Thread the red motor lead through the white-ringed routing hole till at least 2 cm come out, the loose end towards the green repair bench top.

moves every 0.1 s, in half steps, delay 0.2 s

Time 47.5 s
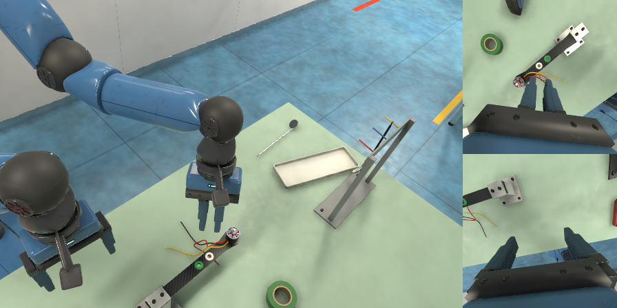C548 R459649311505600500424504436094e378606319 L513651336505595470402510515018e437605387

L491506507499530480500
L491506507501530480500
L491508507501530480500
L492508505502530478500
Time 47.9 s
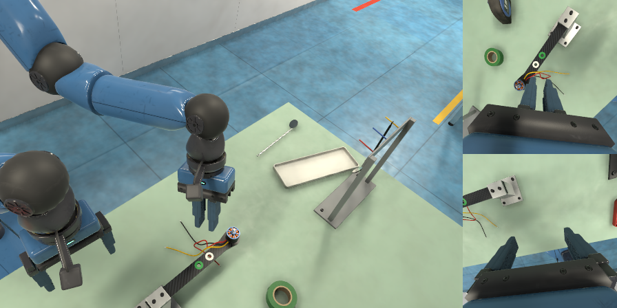C548 R459649311505600500424504436094e378606319 L511653338512594468411525537018e431610390

L489510507503530478500
L492510505503530478500
L492510505503530478500
L490510505504528476500
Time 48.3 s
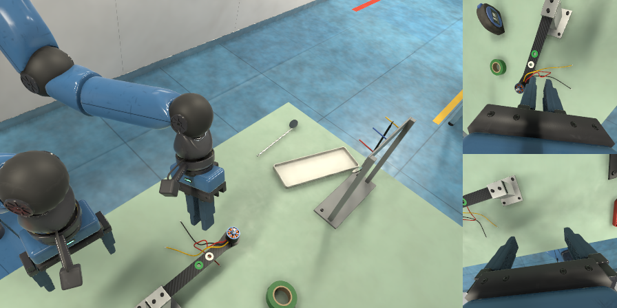C548 R459649311505600500424504436094e378606319 L509655339520592466427537557018e425614393

L490512505504528476500
L490512505506528476500
L492512505506526474500
L492514503508526474500
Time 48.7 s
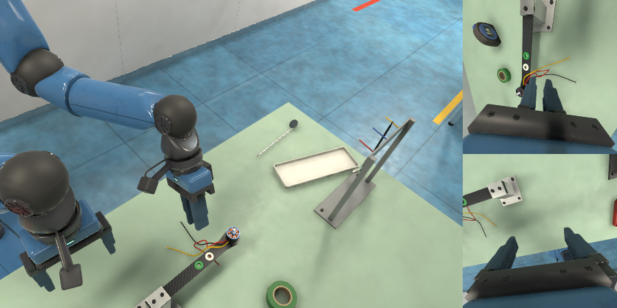C548 R459649311505600500424504436094e378606319 L507658340528589463449546573018e418618396

L492516503508526474500
L492516501508526474500
L492516501508524474500
L492516499510524473500
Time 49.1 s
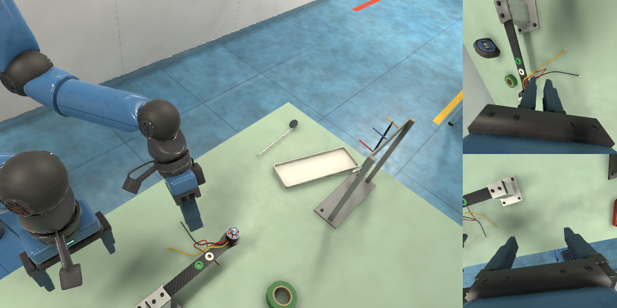C548 R459649311505600500424504436094e378606319 L505661341537584461475550583018e411621399

L494518498510522473500
L496518496510522473500
L494520496510522473500
L496522494510520471500
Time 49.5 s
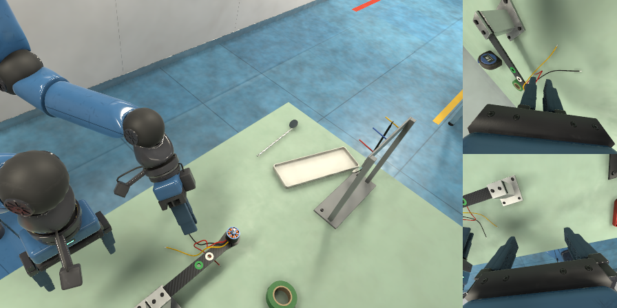C548 R459649311505600500424504436094e378606319 L504665341547578459501546589018e405623402

L501522492510516469500
L503520490510514473500
L503518490508510476500
L503512492503506484500
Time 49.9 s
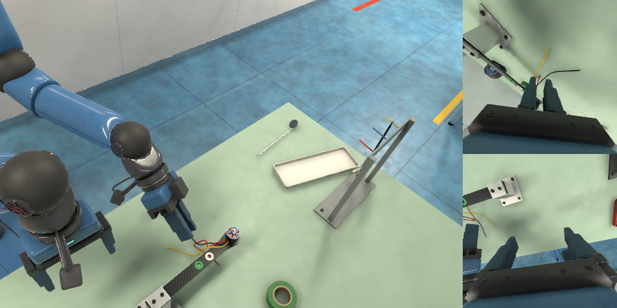C548 R459649311505600499424504436094e378606319 L504670339558570458523536591018e400624403

hold
L500500500
hold
hold
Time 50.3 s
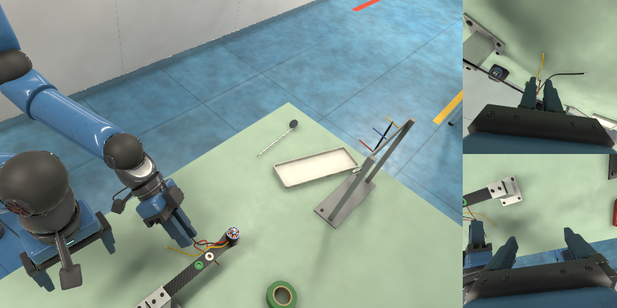C548 R459649311505600500424504436094e378606319 L504672338562565457530531590018e399624403

L504504496
L509510493
L513512493
L513512493
L511510493
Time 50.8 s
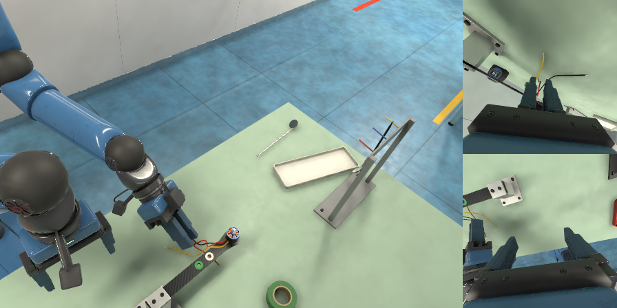C548 R459649311505600499424504436094e378606319 L505674337562565457530531590018e401623402

L506506494
L504502498
hold
hold
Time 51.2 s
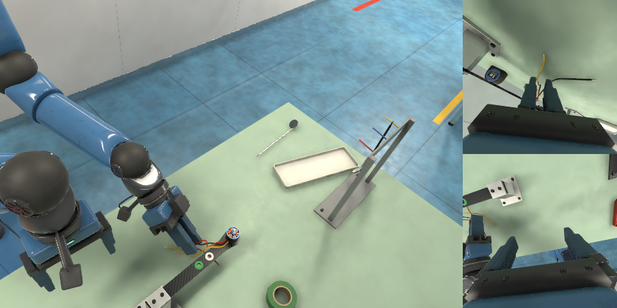C548 R459649311505600500424504436094e378606319 L508676335562565457530531590018e403623401

L498500500500500500482
hold
hold
hold
hold
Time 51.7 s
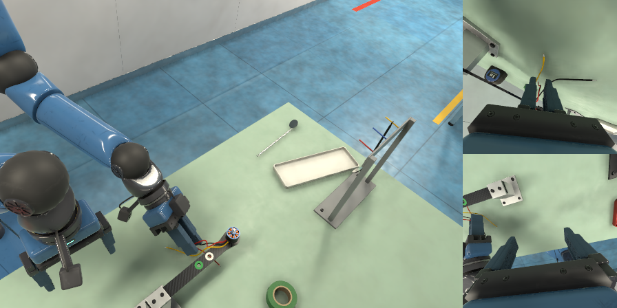C548 R459649311505600500424504436094e378606319 L508676335562565457530531590005e403623401

hold
hold
hold
L493494508504500504500
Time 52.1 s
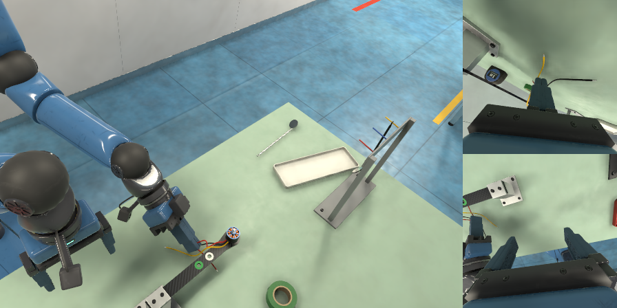C548 R459649311505600500424504436094e378606319 L508676335562565457530531590000e403623401

L489490515509500513500
L487486517515500519500
L487482515518500525500
L489480513520500529500
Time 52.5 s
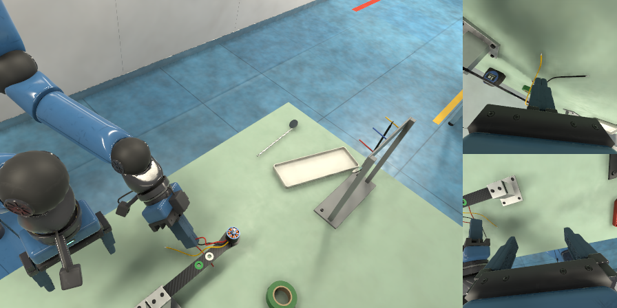C548 R459649311505600500424504436094e378606319 L506674338556573462527527592000e404623401

L491478513522500530500
L493476512520500529500
L495474508518502529500
L498472506516504531500
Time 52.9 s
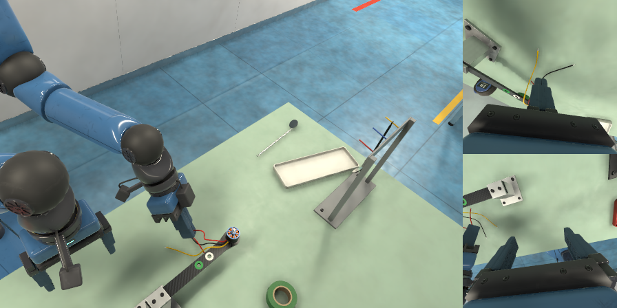C548 R459649311505600500424504436094e378606319 L503668341536590475522517596000e412620396

L500472506514506533500
L502470504514508533500
L504468502512508533500
L506468500510510535500
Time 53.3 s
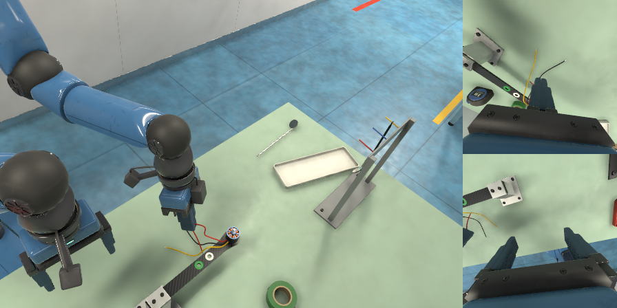C548 R459649311505600499424504436094e378606319 L503663342515597483523513597000e425614390

L508468499510512533500
L512464495506514530500
L517462493500514528500
L521464489491512519500
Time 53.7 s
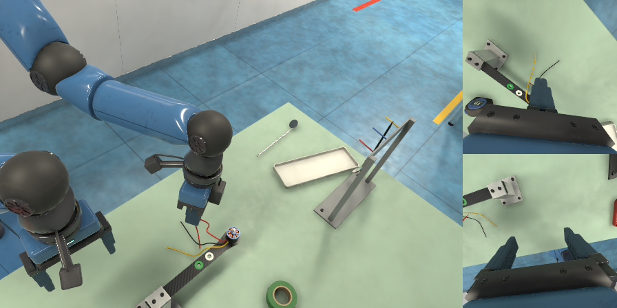C548 R459649311505600499424504436094e378606319 L505656342490599490528513595000e440602384

L525468486483510511500
L523476486488506505500
L517484485
L513492487
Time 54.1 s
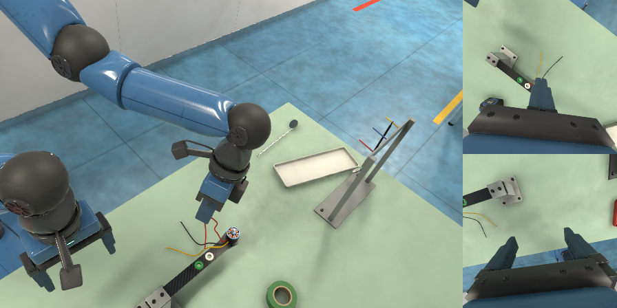C548 R459649311505600499424504436094e378606319 L511649339478596483533524591000e450591382

L511496489
L509498493
L506500494
hold
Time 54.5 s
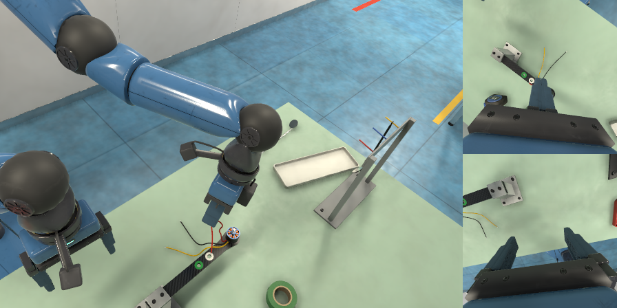C548 R459649311505600500424504436094e378606319 L513648336478596483534524591000e453587380

hold
hold
L500498500504502498500
L498498500506504496500
L496498500510504495500
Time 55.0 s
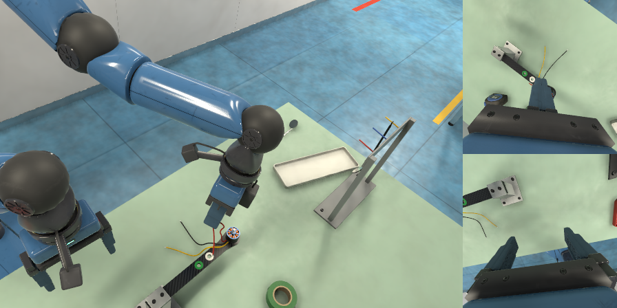C548 R459649311505600499424504436094e378606319 L513648336479596483534523591000e454586379

L496498500512506495500
L496498500512506495500
L496498498515506493500
L496498498515508493500
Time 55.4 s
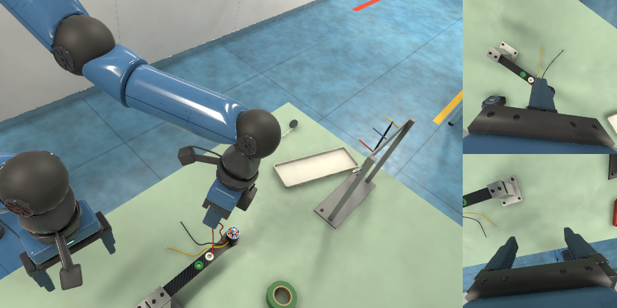C548 R459649311505600500424504436094e378606319 L513648336482598493539514591000e452586377

L498498498513508493500
L498500498510504495500
L498502498506502496500
hold
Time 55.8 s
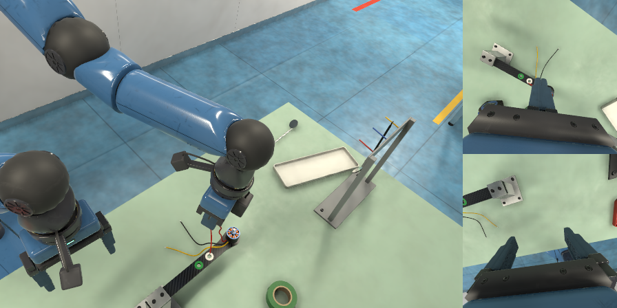C548 R459649311505600500424504436094e378606319 L512648336487599502543504590000e451586374

hold
L500500500
hold
hold
hold
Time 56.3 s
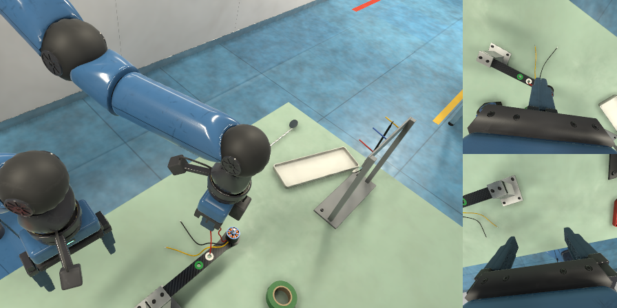C548 R459649311505600500424504436094e378606319 L512648335488599504544502590000e451586373

L500500502
L500502504
L500504504
L500508504
L500510502
L498510498
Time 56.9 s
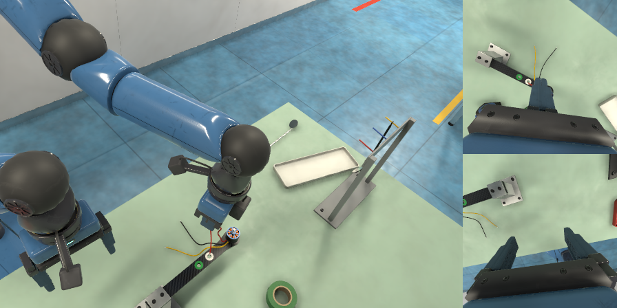C548 R459649311505600500424504436094e378606319 L512649336488599504544502590000e450586374

L498508496
L500508498
L500508498
hold
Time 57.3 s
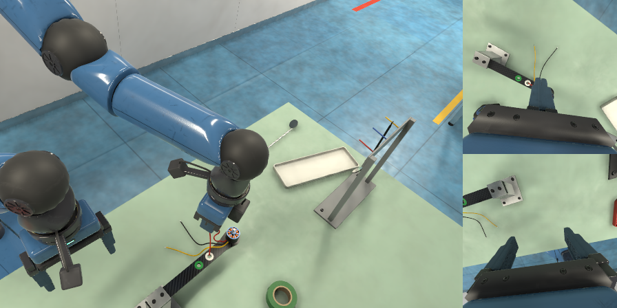C548 R459649311505600500424504436094e378606319 L512652336488599504544502590000e451585373

L500502498
hold
hold
hold
